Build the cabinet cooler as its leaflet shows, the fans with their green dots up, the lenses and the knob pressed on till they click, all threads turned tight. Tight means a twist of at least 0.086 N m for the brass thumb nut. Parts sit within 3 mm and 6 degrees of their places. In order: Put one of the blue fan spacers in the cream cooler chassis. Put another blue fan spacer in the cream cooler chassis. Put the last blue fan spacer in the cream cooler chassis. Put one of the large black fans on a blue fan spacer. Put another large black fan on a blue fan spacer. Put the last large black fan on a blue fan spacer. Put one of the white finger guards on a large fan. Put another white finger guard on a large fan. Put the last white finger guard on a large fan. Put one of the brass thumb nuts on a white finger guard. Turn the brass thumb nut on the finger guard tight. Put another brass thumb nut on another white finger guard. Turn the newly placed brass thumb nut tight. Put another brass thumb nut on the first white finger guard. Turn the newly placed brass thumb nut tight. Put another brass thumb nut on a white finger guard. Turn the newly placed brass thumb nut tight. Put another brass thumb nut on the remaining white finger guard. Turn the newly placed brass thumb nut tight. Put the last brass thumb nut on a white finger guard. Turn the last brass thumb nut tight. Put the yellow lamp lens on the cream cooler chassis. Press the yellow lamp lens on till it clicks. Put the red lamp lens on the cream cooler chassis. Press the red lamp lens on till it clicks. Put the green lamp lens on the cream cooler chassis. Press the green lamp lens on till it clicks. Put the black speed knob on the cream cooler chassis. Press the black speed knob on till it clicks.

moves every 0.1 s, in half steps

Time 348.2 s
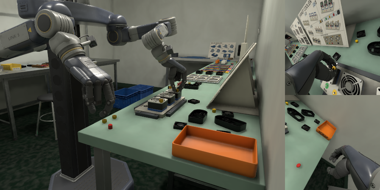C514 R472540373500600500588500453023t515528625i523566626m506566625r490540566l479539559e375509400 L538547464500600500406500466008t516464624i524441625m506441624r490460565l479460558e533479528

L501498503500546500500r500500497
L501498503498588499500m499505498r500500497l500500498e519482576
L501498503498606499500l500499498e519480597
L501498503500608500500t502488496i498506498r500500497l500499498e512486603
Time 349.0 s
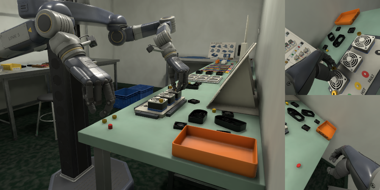C514 R472540373500600500588500453023t515528625i523566626m506566625r490540566l479539559e375510400 L538547465500600501443499582007t515463624i523441625m505442624r490459558l478459553e536474561

L500498500499566502500r500499498l500499498
L500498500500564500500
L500498500498564499500e504540515
L500498500498564499500t501488496m500503499r500498499
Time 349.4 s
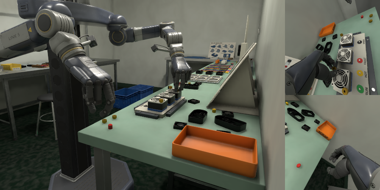C514 R472540373500600500588500453023t515528625i523566626m506566625r490540566l479539559e375509400 L538547465500600500489500599007t515464624i523442625m505442624r490458556l478458551e536481567

L500498500500568500500e507562490
L500498500500578500500
L500498500500588500500e506558448
L500500500502598501500
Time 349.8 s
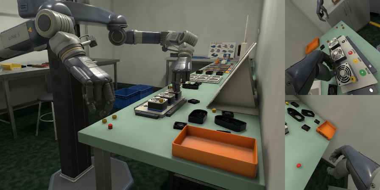C514 R472540373500600500588500453023t515528625i523566626m506566625r490540566l479539559e375509400 L538547465501600500546500589007t516464624i523441626m505442624r490457556l478458551e538494562

L498500499502606501500e501516395
L497498501500610500500
L497498501501610498500e484492371
L497498501503610499500
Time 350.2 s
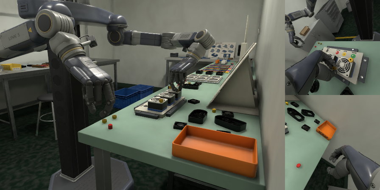C514 R472540373500600500588500453023t515528625i523566626m506566625r490540566l479539559e375509400 L539547464500600499596500528007t516464624i523441626m505442624r490457556l478458551e537496539

L497498501503610499500e456480369
L496498502503578499500
L496496502503532499500t499489496i499508497
L495496504503508499500
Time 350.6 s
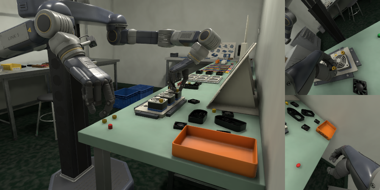C514 R472540372500600500588500453023t515528625i523566626m506566625r490540566l479539559e374509400 L539547464499600499596500473007t516463624i524441626m505442624r490457556l478458551e531493521

hold
Lt500489496i499506498
Lt500495498i499502499m500501499
Lt501500500i500499500m500499500
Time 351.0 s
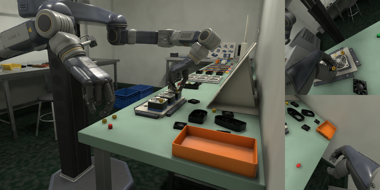C514 R472540373500600500588500453023t515528625i523566626m506566625r490540566l479539559e374509400 L539547464500600499596500473007t514464624i524442625m505442624r490457556l478458551e530493521

Lt501501500i500498500m500498500
Lt500502500i500497500m500497500
Lt500502500i500497500
Lm500499500
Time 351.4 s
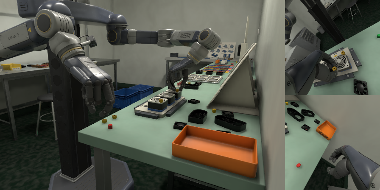C514 R472540372500600500588500453023t515528625i523566626m506566625r490540566l479539559e374509400 L538547464500600500596500472013t515467624i524439625m505439624r490457556l478458551e530493521

hold
hold
L499500504500466500500
L499502504498422499500e535510584
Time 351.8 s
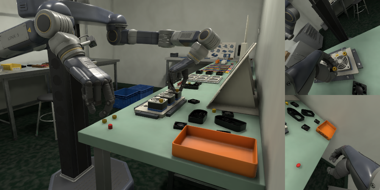C514 R472540372500600501588500453023t515528625i523566626m506566625r490540566l479539559e374509400 L538547464500600500600500491014t515468624i524438625m505439624r490457556l478458551e532494523

L501500506498398499500
L500498507500390500500t500501500m500499501r500501502l500501501
L499496504499388502500r500504504l501503503e517508621
L498498503497388501500m501499501r500501505l501502506
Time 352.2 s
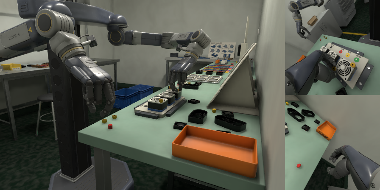C514 R472540373500600500588500453023t515528625i523566626m506566625r490540566l479539559e374509400 L539547465501600501574499567015t515468624i524438625m506438625r490459558l478460553e538496549

L496498502497394501500t500501500m501499500r500501503l500501504e499482601
Re504502498 L497498501497402501500r499499505l500500502e496452574
L499498502497412501500l500500502e493432549
L498500503497426501500
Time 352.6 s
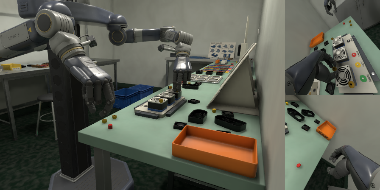C514 R472540373500600500588500453023t515528625i523566626m506566625r490540566l479539559e375510400 L538547465500600500520500598016t515469624i524438625m506438625r490459563l478460556e537486566

L498500503498436499500r500500502e490424500
L499500502500438500500l500500502
L497498501499440502500
L496498502499440502500r500501501l501501502e492458473
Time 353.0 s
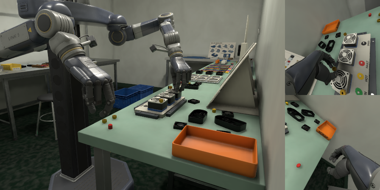C514 R472540373500600500588500453023t515528625i523566626m506566625r490540566l479539559e375510400 L538547465500600500467500595016t515469624i524438625m506437625r490459565l478460559e535469564

L496498502500440500500e503500478
L497498501498438499500
L502500501498424499500
L500498500500410500500
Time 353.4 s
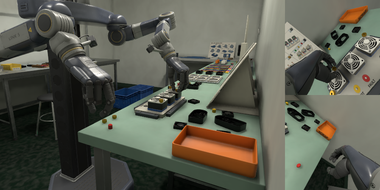C514 R472540373500600500588500453023t515528625i523566626m506566625r490540566l479539559e375510400 L538547465500600500424500564016t515469624i524438625m506437625r490460566l479461560e535469557

L498498499500400500500e497504408
L497498501500394500500
L496498502500390500500e484514395
L498500503500392500500
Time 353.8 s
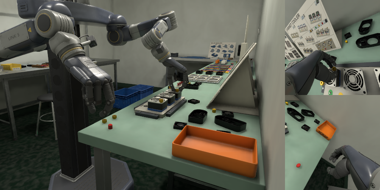C514 R472540372500600500588500453023t515528625i523566626m506566625r490540566l479539559e375510400 L538547464500600499401500490016t515469624i524438625m506437625r490460566l479461560e533471536

L498500503502424501500
L495500504502468501500e490506469
L497500505502492501500
Lt500499500i500501500m500501500
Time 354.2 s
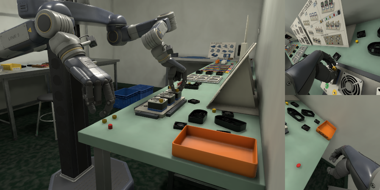C514 R472540373500600500588500453023t515528625i523566626m506566625r490540566l479539559e375510400 L538547465500600500406500466016t515469624i524438625m506437625r490460566l479461560e531473528

Lt500495500i500505500m500504500
hold
Lt500496500i499505500m500504500
Lt500499499i499502499m500500499
Lt501493498i499504499m500502499r500500498l500499498
Lt501488496i499506498m499504498r500500497l501500497
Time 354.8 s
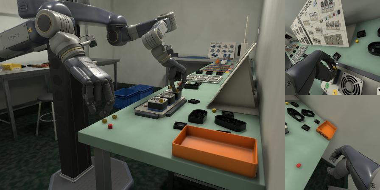C514 R472540373500600500588500453023t515528625i523566626m506566625r490540566l479539559e375510400 L538547465500600500406500466010t515465624i524440626m507440625r490460566l479461559e531473527

Lt501487496i499507498m499506498
L499498502500502500500t501487496i498509497m500506498r500500497l501500497
L501498503500534500500m500505498r500500497
L502498501498578499500l500500498e517482564
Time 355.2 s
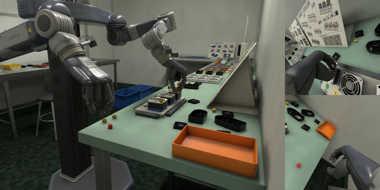C514 R472540372500600500588500453023t515528625i523566626m506566625r490540566l479539559e375510400 L538547464500600500403500476007t514463624i524441626m506442624r490460562l479461556e532473530

L502498501498602499500r500500497l500500498
L501498503500608500500e515484599
L501500503500606500500r500499497l500499498
L501500503500606500500e502494593
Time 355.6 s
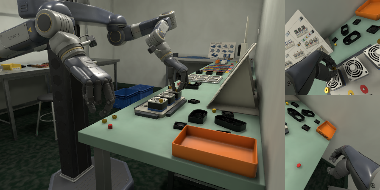C514 R472540373500600500588500453023t515528625i523566626m506566625r490540566l479539559e375510400 L538547465500600501415500553006t514464624i524442625m506442624r490460559l479460554e535470551

L499500502499594502500e497490573
L499498502499574502500t503487496r500499498l500499498
L499500502499562502500
L499500502498560499500
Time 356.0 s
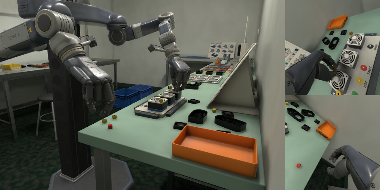C514 R472540373500600500588500453023t515528625i523566626m506566625r490540566l479539559e375510400 L538547465500600501461499592006t514464624i524442625m506442624r490459557l478459551e535470563

L499498502498562499500r500498499l500499499e507544522
L500498500500564500500
L500498500500564500500e511570502
L499500502500570500500
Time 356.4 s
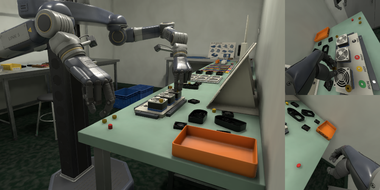C514 R472540373500600500588500453023t515528625i523566626m506566625r490540566l479539559e375510400 L538547465500600500507500600007t514464624i524442625m506443624r490457556l478458550e537482567

L499500502500582500500
L499500502500592500500e507556440
L499500502500600500500
L499500502500608500500e499512391
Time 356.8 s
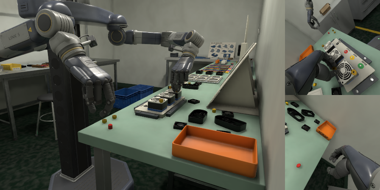C514 R472540373500600500588500453023t515528625i523566626m506566625r490540566l479539559e375509400 L539547465500600499568500573006t515464624i524442625m506443624r490457556l478458550e538495556

L497500501501610498500
L497498501501610498500
L499498502503612499500e463484362
L497498501504600498500
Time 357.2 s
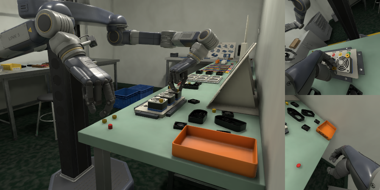C514 R472540373500600500588500453023t515528625i523566626m506566625r490540566l479539559e375510400 L539547464499600498600501499006t515464624i524442625m506443624r490457556l478458550e534494529

L496496502502560497500
hold
L498498506503504499500t500487495m500502499
hold
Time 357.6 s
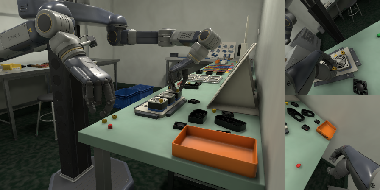C514 R472540373500600500588500453023t515528625i523566626m506566625r490540566l479539559e375510400 L539547464499600499596500473006t515464624i524442625m506443624r490457556l478458550e531492521

L498498503
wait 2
Lt501491497i499505498m500502499
Lt500497500i500501500m500501500
Lt500501500i500499500m500499500
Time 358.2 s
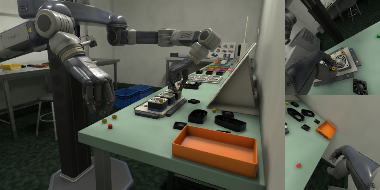C514 R472540373500600500588500453023t515528625i523566626m506566625r490540566l479539559e375510400 L539547464500600500596500473008t514465624i524441626m506442624r490457556l478458550e530492520

Lt500502500i500498500m500498500
Lt500503500i500497500m500496500
Lm500497500
Lt500501500m500499500
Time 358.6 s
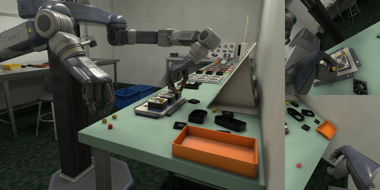C514 R472540373500600500588500453023t515528625i523566626m506566625r490540566l479539559e375510400 L538547464500600500596500472014t514468624i524439626m506439624r490457556l478458550e530492520

Lt501501500i500498500m500499500r500502504l500501503
L499500504500490500500
L499500504498448499500t501501500m500498501r500502507l501502506e526506551
L499500504498408499500l501501503
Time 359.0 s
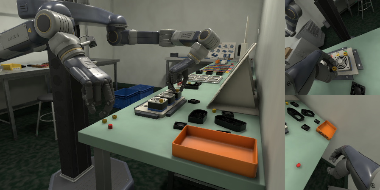C514 R472540372500600501588500453023t515528625i523566626m506566625r490540566l479539559e375510400 L539547464501600500600499499016t515469624i524437626m506438625r490459561l478460555e533493526

L498498506500394500500l501502504e534514617
L499498504499390502500r500500502l501501503
L498498503497388501500r500500502e513500623
L496498502497390501500r500500502l500500502
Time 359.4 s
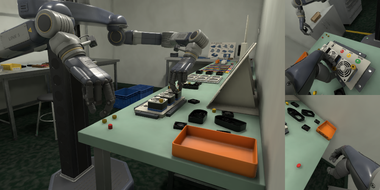C514 R472540373500600500588500453023t515528625i523566626m506566625r490540566l479539559e375510400 L539547465501600501568499573017t515469624i524437626m506437625r490459565l479461558e538495552

L496498502497398501500r500500502e498468588
L497496501497406501500e493440563
L499498502497418501500e491422535
L499500502498432499500
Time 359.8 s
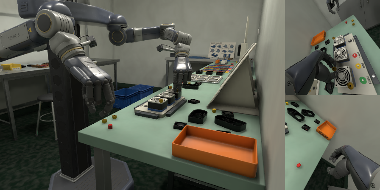C514 R472540373500600500588500453023t515528625i523566626m506566625r490540566l479539559e375510400 L538547465500600500508500600017t515469624i524437626m506437625r490460566l479461559e537482566

L498498503498440499500
L496498502498442499500
L496500502499444502500e490450476
L496498502499444502500e500494483
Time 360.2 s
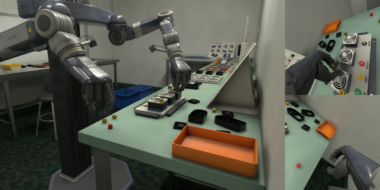C514 R472540372500600500588500453023t515528625i523566626m506566625r491540566l478539559e375510400 L538547465500600500465500594017t515469624i524437626m506437625r490460566l478461559e534467563

L499498502500442500500e508520484
L500498500500438500500
L500498500498424499500
L500498500498410499500
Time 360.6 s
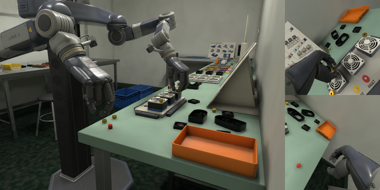C514 R472540373500600500588500453023t515528625i523566626m506566625r490540566l479539559e375510400 L538547465500600500423500563017t515469624i524437626m506437625r490460566l479461560e535469556

L498498499500400500500e495502405
L497498501500392500500
L498498503500390500500e483514394
L498500503502392501500
